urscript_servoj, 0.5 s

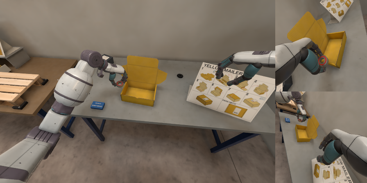R joints 47 92 -29 123 101 -46 -11, 554 -377 1156, 10 9 -99, 76 64 13, 30, tips 21 33 153, 30 83 154, 6 83 155. L joints 46 30 -20 105 55 -85 -24, 692 164 965, 4 2 -100, -58 82 -1, 41, tips 22 -26 153, 30 -91 154, 6 -85 154. Torso joints 525. Base. Head 3 49. Camera 159 5 1497, 65 4 -76, 6 -100 0
servoj([0.8251, 1.6092, -0.5085, 2.1477, 1.7600, -0.8109, -0.1929]) # right
rq_move(190) # right
set_thumb([0.021, 0.033, 0.153]) # right
set_index([0.030, 0.083, 0.154]) # right
set_middle([0.006, 0.083, 0.155]) # right
servoj([0.8003, 0.5153, -0.3483, 1.8375, 0.9609, -1.4844, -0.4103]) # left
rq_move(167) # left
set_thumb([0.022, -0.026, 0.153]) # left
set_index([0.030, -0.091, 0.154]) # left
set_middle([0.006, -0.085, 0.154]) # left
set_torso([0.525])
set_base([0.000, 0.000, 0.0000])
set_head([0.0604, 0.8593])

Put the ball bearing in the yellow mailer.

servoj([0.8246, 1.6106, -0.5096, 2.1474, 1.7626, -0.8080, -0.1950]) # right
set_thumb([0.022, 0.032, 0.153]) # right
set_index([0.030, 0.083, 0.155]) # right
servoj([0.9263, 0.4518, -0.4553, 1.6925, 1.1460, -1.5534, -0.7289]) # left
rq_move(198) # left
set_thumb([0.024, -0.050, 0.147]) # left
set_index([0.030, -0.076, 0.151]) # left
set_middle([0.007, -0.076, 0.151]) # left
set_base([0.000, 0.000, 0.0002])
